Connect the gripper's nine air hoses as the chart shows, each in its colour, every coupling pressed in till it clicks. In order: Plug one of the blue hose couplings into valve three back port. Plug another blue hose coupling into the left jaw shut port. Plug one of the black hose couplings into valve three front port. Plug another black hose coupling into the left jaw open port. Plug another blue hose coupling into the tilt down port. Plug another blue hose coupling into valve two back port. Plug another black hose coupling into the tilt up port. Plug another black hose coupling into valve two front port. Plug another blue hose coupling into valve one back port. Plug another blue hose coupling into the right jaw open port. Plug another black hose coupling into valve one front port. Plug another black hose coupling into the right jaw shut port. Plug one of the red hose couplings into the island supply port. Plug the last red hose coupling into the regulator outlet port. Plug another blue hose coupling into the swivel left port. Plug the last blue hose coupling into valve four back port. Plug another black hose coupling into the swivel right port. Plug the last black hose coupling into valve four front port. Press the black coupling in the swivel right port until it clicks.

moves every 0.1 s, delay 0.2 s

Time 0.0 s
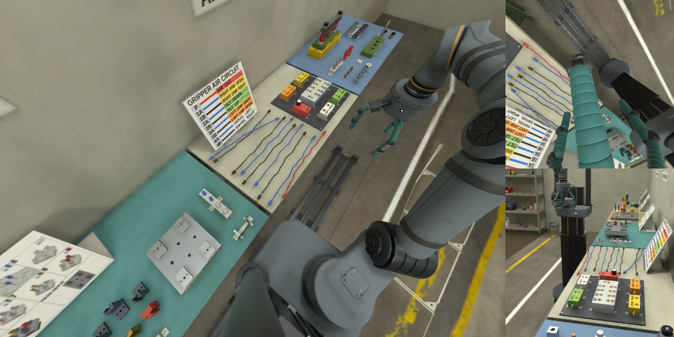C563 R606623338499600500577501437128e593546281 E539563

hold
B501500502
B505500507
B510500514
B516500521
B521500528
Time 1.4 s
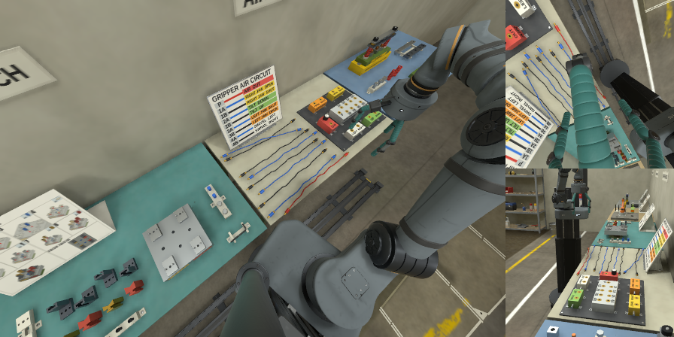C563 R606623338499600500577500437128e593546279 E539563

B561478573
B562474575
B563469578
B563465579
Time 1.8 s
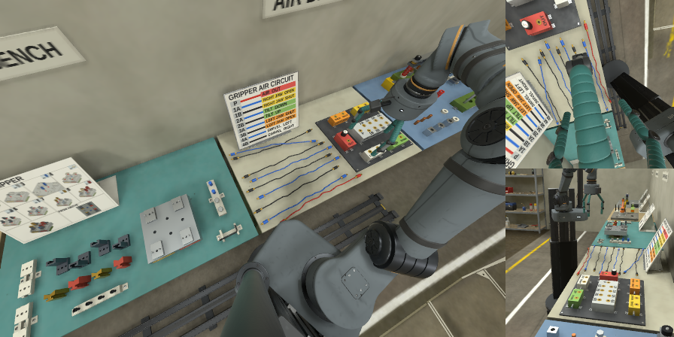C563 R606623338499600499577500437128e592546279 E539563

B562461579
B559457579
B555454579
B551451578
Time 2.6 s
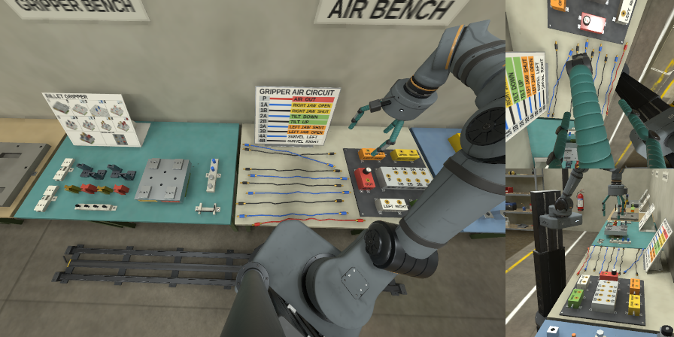C563 R606623338499600499577500437128e593546282 E539563

B527454563
B522457559
B518461554
B515465548
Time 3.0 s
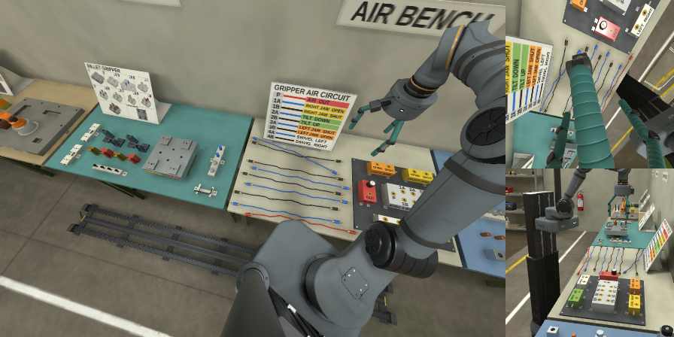C563 R606623338499600499577500437128e592546281 E539563

B512470541
B509474535
B506479529
B504484523
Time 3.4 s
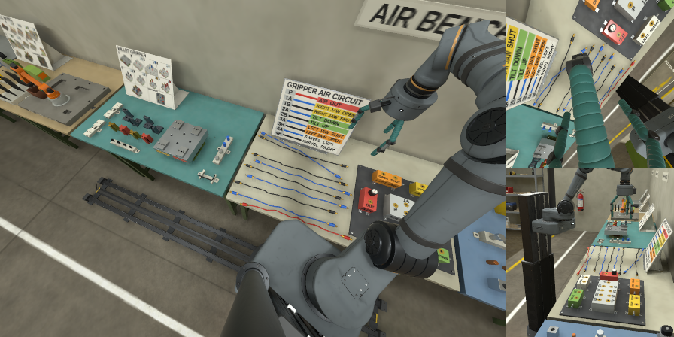C563 R606623338499600499577500437128e593546281 E539563

B502489516
B501494509
hold
hold
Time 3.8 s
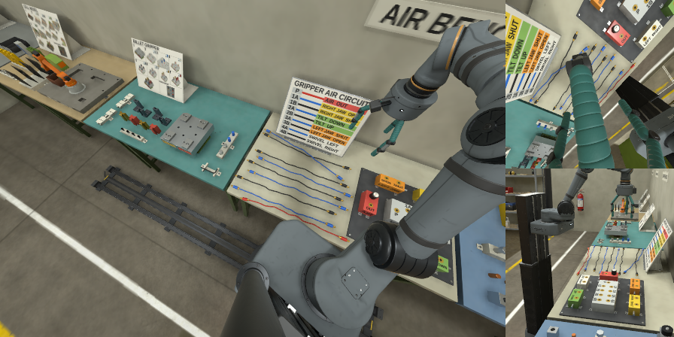C563 R606623338499600500577500437128e593546282 E539563

hold
hold
hold
hold
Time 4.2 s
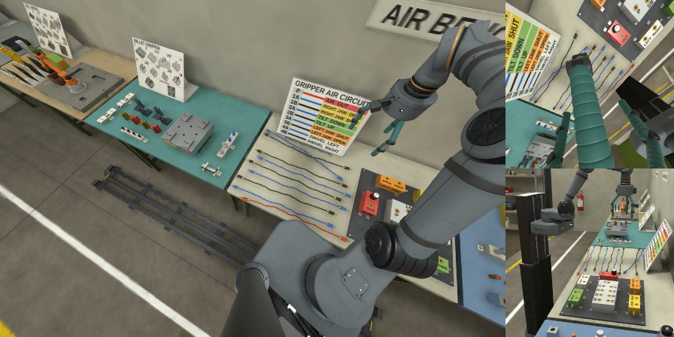C563 R606623338499600500577500437128e594546281 E539563

hold
E499500
E485498
E458493
E424488
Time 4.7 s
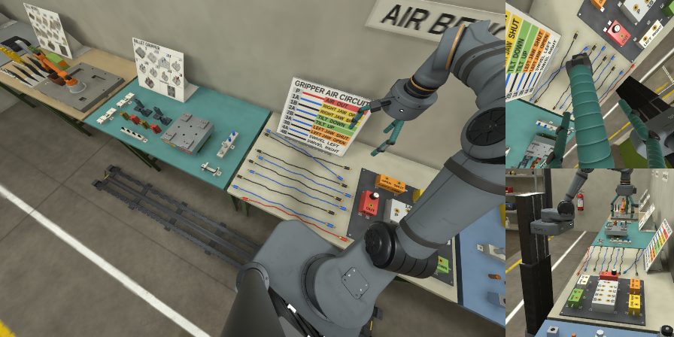C563 R606623338499600500578501437128e593546282 E538563

E393483
E374480
E369480
E380481
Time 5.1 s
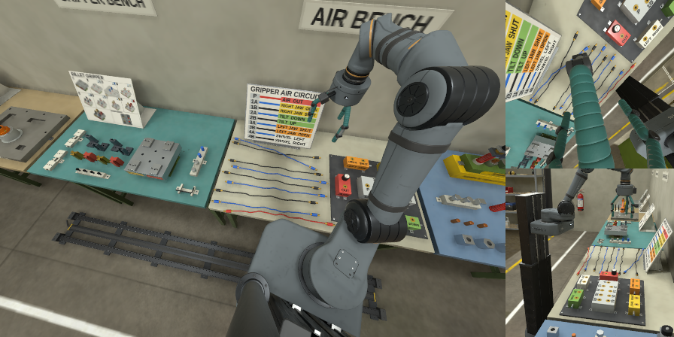C560 R565624366499600499594501466128e572547308 E519560

E405485
E441491
hold
hold
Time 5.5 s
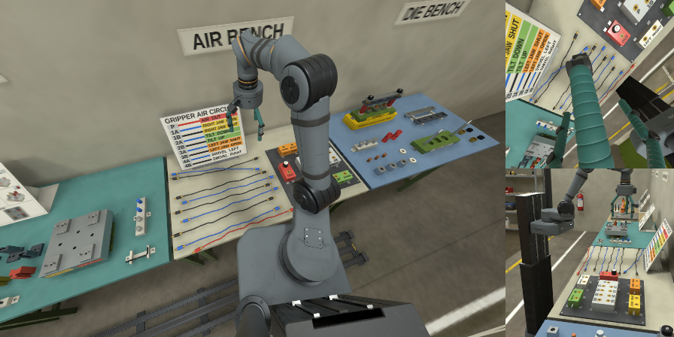C556 R492626379500600499599501514128e526548331 E491556

hold
hold
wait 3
R500503500
R500508500e500508500
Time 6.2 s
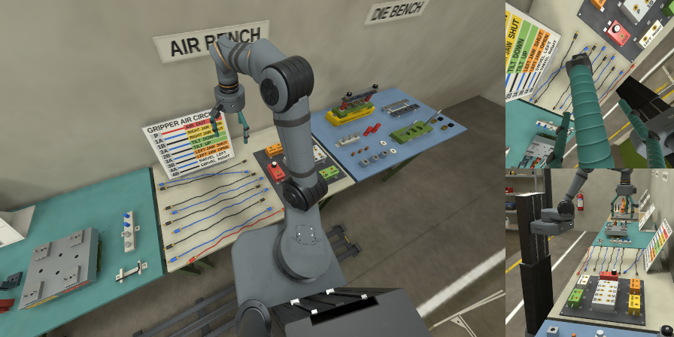C555 R483626378500600499598501521128e519548332 E487555

R500515500e500516500
R500520500e500521500
R500524500e500521500
R500526500e500521500
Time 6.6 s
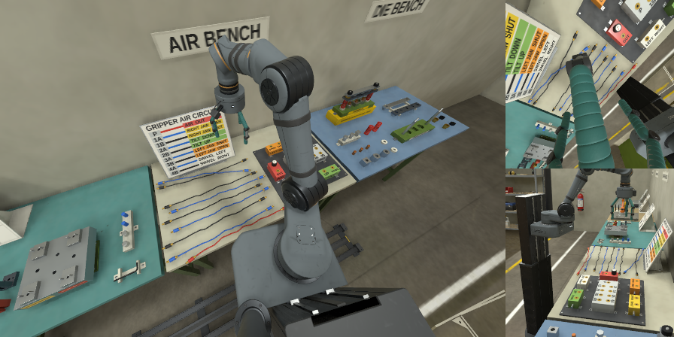C555 R483627378500600499598500521128e519547332 E487555

R500523500e500521500
R500521500e500521500
R500520500e500521500
R500520500e500521500
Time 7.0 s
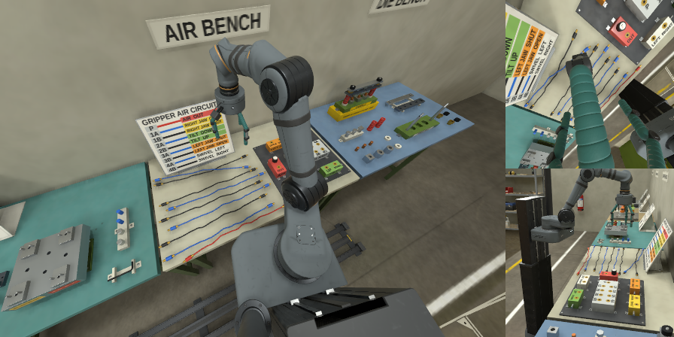C555 R483628378500600499598500521128e519547332 E487555

R500520500e500521500
R500521500e500521500
R500522500e500521500
R500521500e500521500
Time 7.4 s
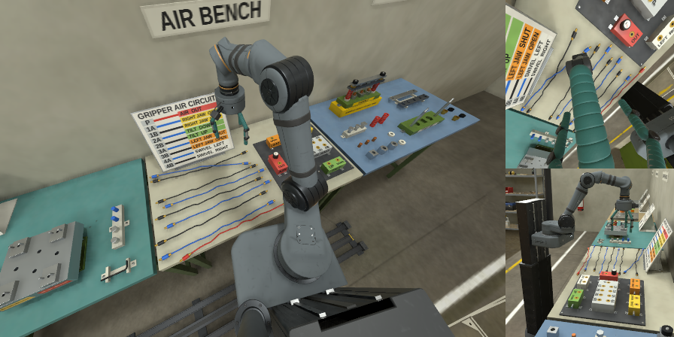C555 R483628378500600499598500521128e519549332 E487555

R500520500e500521500
R500520500e500521500
R500521500e500521500
R500519500e500521500
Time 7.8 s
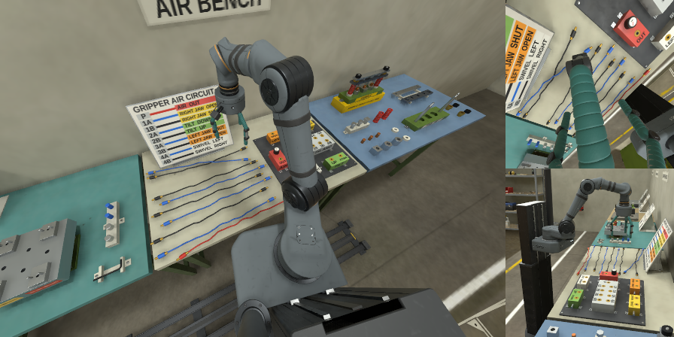C555 R483628378500600499598500521128e519547332 E487555

R500514500e500520499
R500507500e500512499
hold
hold
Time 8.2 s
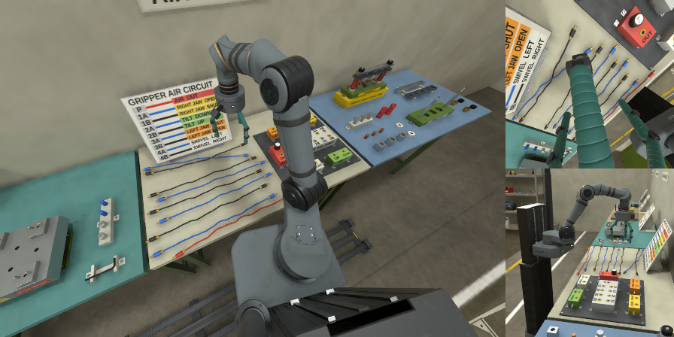C555 R483626378500600499598501521128e519547332 E487555

hold
hold
hold
R500503501499497497460
R500506502498493494460
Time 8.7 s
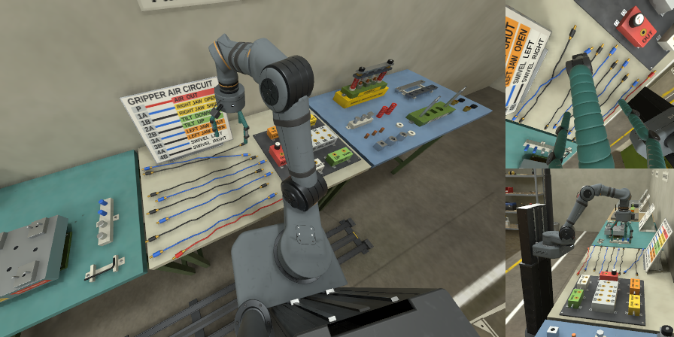C555 R483626378500600499598501521128e519548332 E487555

R498509504496489490460
R498511505495486486460
R498514507494483484460
R498516508493481483460
